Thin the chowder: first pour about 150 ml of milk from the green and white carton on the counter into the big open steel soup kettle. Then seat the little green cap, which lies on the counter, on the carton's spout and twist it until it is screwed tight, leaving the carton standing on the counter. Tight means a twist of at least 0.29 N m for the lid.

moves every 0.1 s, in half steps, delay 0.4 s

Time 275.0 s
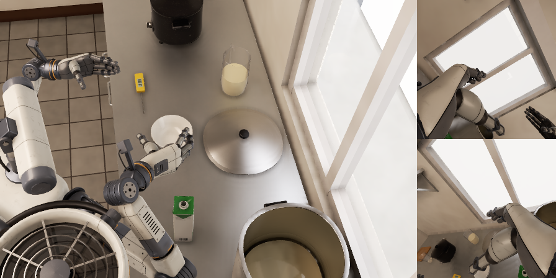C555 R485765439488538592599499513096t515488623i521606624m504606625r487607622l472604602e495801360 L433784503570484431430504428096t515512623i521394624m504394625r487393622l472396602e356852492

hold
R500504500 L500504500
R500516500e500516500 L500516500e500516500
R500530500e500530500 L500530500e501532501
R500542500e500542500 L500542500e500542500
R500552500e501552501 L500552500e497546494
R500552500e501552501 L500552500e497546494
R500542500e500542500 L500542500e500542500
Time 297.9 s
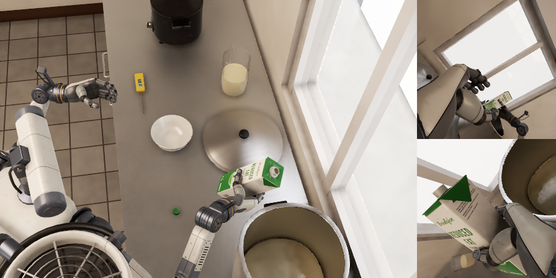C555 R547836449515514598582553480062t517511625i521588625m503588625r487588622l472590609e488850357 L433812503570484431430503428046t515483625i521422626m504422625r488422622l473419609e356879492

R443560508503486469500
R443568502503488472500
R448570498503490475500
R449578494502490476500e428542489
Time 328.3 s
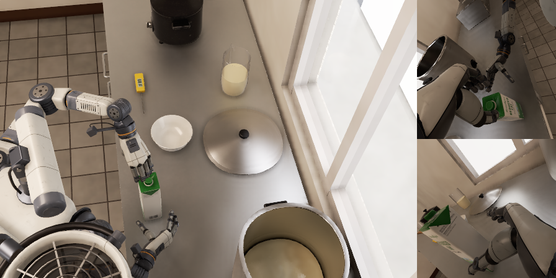C555 R472910449473527592595495530096t515487623i521606624m504606625r487607621l472604602e446867342 L455863471501600499451501587052t515487624i521420625m504420625r487419622l472417609e383826513

hold
hold
hold
hold
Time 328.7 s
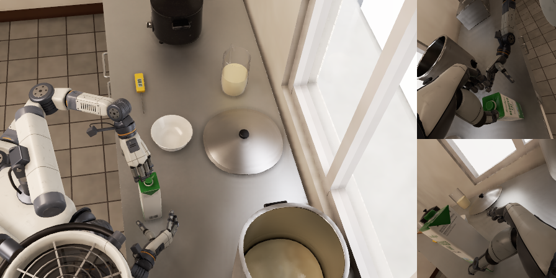C555 R472910449473527592595495530096t515487623i521606624m504606625r487607621l472604602e446867342 L455863471501600499451501587052t515487624i521420625m504420625r487419622l472417609e383826513

hold
hold
hold
hold
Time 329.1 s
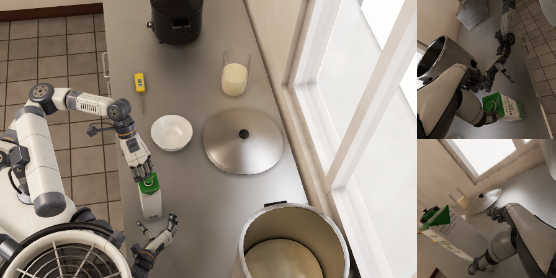C555 R472910449473527592595495530096t515487623i521606624m504606625r487607621l472604602e446867342 L455863471501600499451501587052t515487624i521420625m504420625r487419622l472417609e383826513

hold
hold
hold
hold
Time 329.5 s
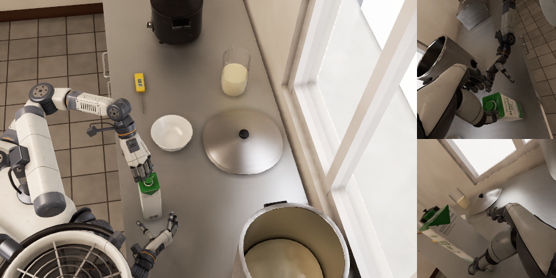C555 R472910449473527592595495530096t515487623i521606624m504606625r487607621l472604602e446867342 L455863471501600499451501587052t515487624i521420625m504420625r487419622l472417609e383826513

hold
hold
hold
hold
